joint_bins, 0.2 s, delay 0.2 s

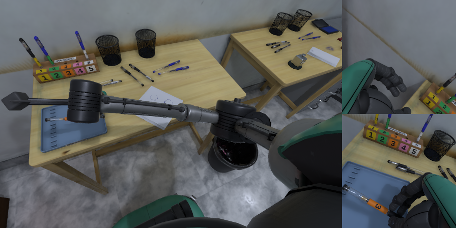R joints 54 17 -65 113 13 -92 85, 474 73 825, 6 28 -96, 99 -16 1, 7, tips 15 35 125, 24 56 126, 6 57 126, -10 41 62, -22 39 56. L joints 21 13 4 122 5 -76 79, 594 266 917, 63 -48 -61, -55 -83 9, 24, tips 15 -27 125, 23 -66 125, 6 -66 126, -10 -40 66, -21 -39 59. Torso joints 193. Base. Head -24 46. Camera 152 -32 1227, 49 -28 -83, -40 -91 8

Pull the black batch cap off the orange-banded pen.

111 145 145 142 125 141 152 0 128 128 128 128 128 128 128 128 128 128 128 128 128 128 128 120 129 113 134 135 132 145 64 128 128 128 128 128 128 128 128 128 128 128 128 128 128 128 128 128 128 128 128 128
